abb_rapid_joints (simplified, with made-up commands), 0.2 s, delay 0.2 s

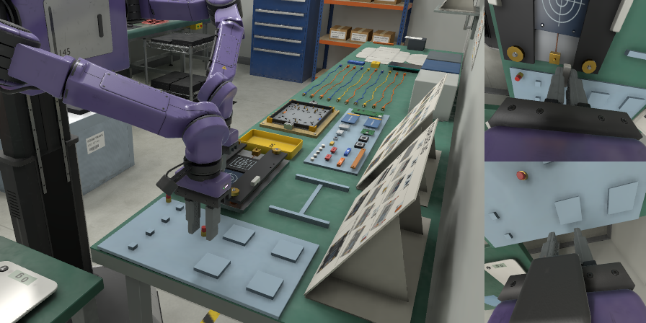R joints 92 27 64 65 -54 -80 -32, 613 -195 107, 0 0 -100, 100 0 0, 31. L joints 96 17 60 88 -63 -72 0, 496 43 88, 0 -1 -100, 100 4 0, 11. Torso joints 824. Base. Camera 1000 -790 597, -41 80 -44, 88 48 4
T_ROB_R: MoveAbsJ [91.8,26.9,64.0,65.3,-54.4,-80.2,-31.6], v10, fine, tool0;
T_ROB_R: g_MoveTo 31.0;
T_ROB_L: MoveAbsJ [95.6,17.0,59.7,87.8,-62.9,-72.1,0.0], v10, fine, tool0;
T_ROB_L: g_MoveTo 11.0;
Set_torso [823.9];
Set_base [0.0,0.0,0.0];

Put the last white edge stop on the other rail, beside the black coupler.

T_ROB_R: MoveAbsJ [91.7,26.8,64.0,65.1,-54.5,-80.1,-31.7], v10, fine, tool0;
T_ROB_L: MoveAbsJ [96.1,32.9,58.2,89.6,-63.9,-72.4,-13.6], v400, fine, tool0;
T_ROB_L: g_MoveTo 0.0;
Set_torso [825.4];
Set_base [-0.1,0.0,0.0];
